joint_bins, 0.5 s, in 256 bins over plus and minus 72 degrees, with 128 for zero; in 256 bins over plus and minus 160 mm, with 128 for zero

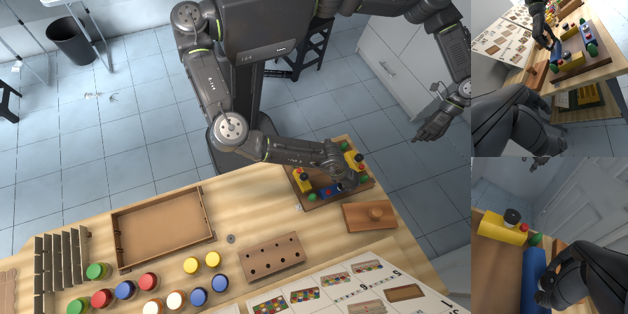R joints 70 4 -95 69 64 -41 15, 532 142 40, 0 0 -100, 53 85 0, 18, tips 13 18 105, 14 62 106, 6 37 62, -8 34 56, -18 33 50. L joints 79 76 -104 72 136 -56 -85, 473 466 76, 0 0 -100, -51 86 0, 26, tips 13 -12 105, 13 -65 105, 5 -37 62, -8 -33 55, -18 -33 50. Torso joints 677. Base. Camera 695 -290 845, -42 14 -90, 33 94 -1

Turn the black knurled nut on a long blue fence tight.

128 126 131 117 137 129 115 53 128 128 128 128 126 127 128 128 128 128 128 128 128 128 128 128 128 128 128 128 128 127 82 128 128 128 128 128 128 128 128 128 128 128 128 128 128 128 128 128 128 128
